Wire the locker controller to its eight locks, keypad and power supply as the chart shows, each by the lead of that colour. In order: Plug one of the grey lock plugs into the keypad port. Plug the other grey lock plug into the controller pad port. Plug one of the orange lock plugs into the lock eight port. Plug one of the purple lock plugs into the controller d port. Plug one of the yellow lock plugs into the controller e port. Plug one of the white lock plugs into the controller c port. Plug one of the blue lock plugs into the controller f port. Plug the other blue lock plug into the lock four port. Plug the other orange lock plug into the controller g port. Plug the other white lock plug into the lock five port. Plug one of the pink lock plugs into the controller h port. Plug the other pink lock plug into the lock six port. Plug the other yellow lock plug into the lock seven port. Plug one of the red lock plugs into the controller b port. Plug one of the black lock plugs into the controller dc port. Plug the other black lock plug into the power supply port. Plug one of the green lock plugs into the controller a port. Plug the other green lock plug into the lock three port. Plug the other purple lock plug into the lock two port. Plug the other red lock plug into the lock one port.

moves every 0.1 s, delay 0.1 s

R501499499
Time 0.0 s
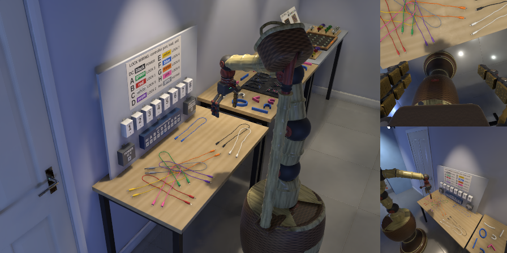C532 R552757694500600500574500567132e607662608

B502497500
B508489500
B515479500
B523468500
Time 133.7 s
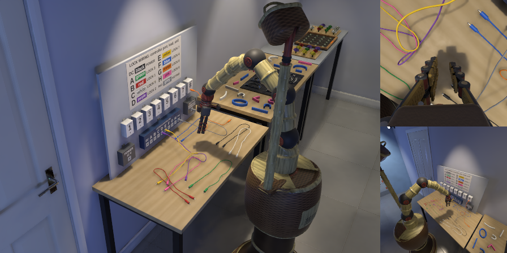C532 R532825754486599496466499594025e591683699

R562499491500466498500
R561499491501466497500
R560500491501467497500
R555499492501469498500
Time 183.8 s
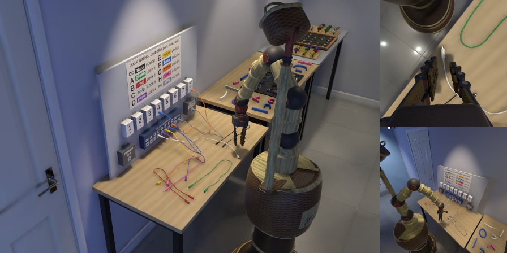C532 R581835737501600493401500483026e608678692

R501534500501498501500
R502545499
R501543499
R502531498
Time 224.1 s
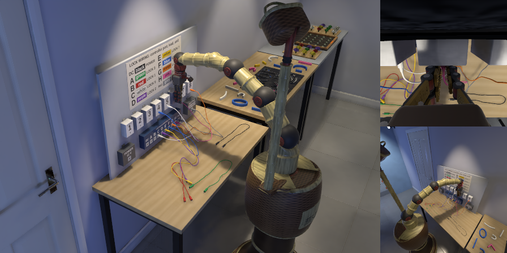C532 R489794794497600501550501587010e564707720

hold
hold
hold
hold
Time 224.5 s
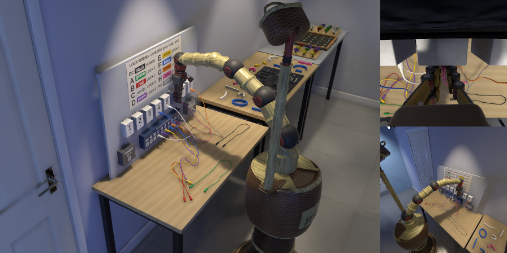C532 R488794795496600501550501587013e564707720

hold
hold
hold
R509490495
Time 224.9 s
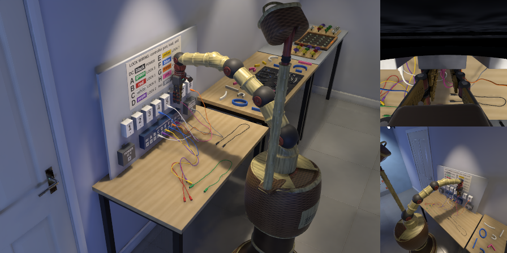C532 R487794795496600502550501587025e564706720

R520477489
R530471477
R537477463
R532489450499501498500
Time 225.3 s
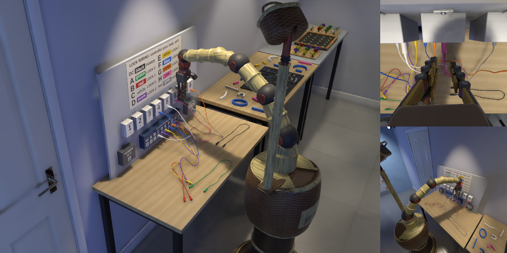C532 R500785783495600502550500587025e574691710

R519499442498501497500
R508506437497500496500
R504508436497500496500
R505507435497501496540
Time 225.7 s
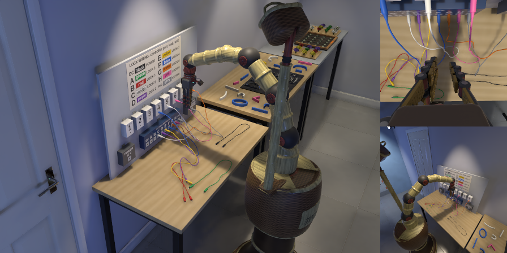C532 R503787761499600500550500586025e580681696

R507506435497501496540
R507509436497500497540
R505514437497500497540
R504519438497501497540
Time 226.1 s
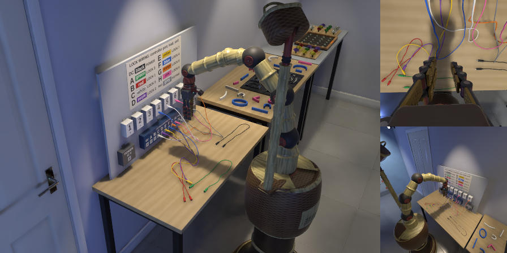C532 R506792734503600498551500586038e583676684

R504524440497501497540
R505526441497501497540
R506527442497500497540
R505527442498500497540
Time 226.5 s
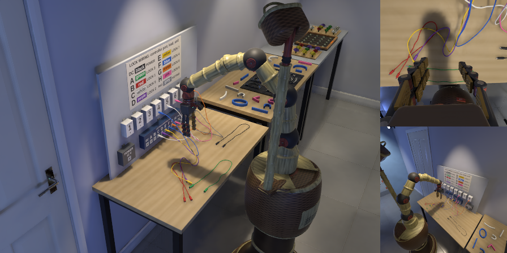C532 R507803709508600495552500585073e582676676

R505527442498501498540
R505525446497501498540
R505521454497500498540
R503514469498500499532
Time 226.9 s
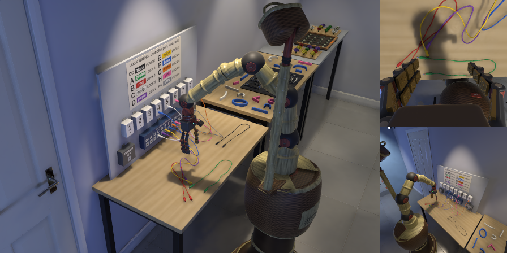C532 R509814686512599493553500585109e579678669

R502506486
hold
hold
R501498500
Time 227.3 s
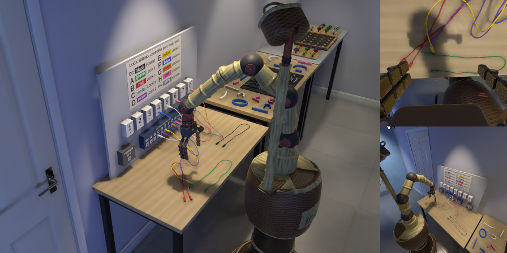C532 R509816683512599493553500585132e578678668

hold
hold
hold
R501499499500489501460
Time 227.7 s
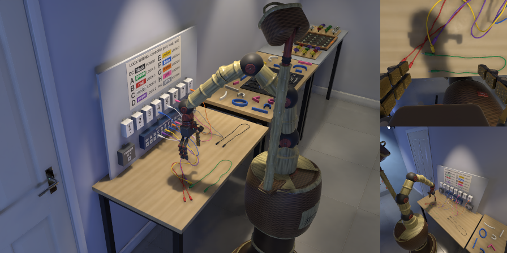C532 R509816683512599492553500585132e578678668

R500500498500477501460
R500501496501469502460
R499502496501466502500
R500502496500464503500
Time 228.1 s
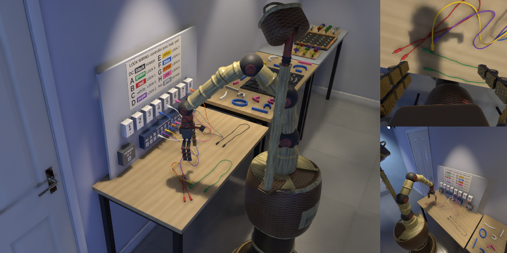C532 R508817682512599498514500599130e578678666

R500502496500464503460
R500502496500464503460
R499502496499464502460
R499501497499464502460
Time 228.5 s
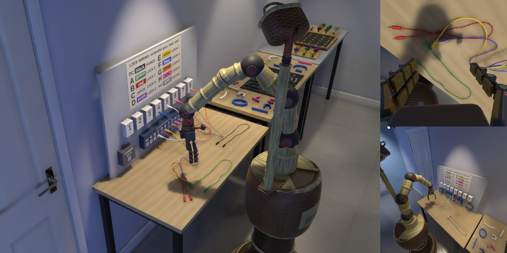C532 R508818680508600502461501592098e579678664

R499502496499464502460
R500502496498464502460
R500502495498464502460
R499501496498464502460
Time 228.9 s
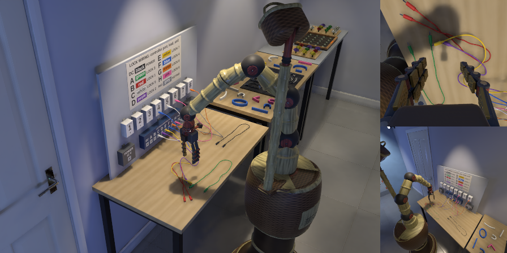C532 R507820678504600503420501560061e579678664

R499501496498464501464
R499501496498464501500
R499502496498464501500
R500502496497464500500
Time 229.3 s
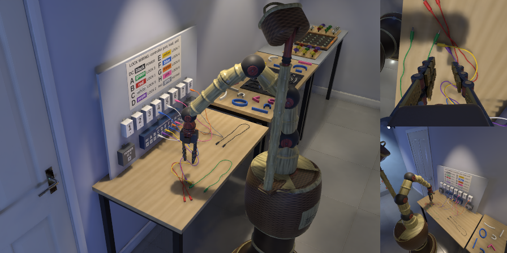C532 R506821677501600502401501511026e579678663

R500502496497464500500
R499501496498464500500
R500501495498464500500
R500502495498463499500
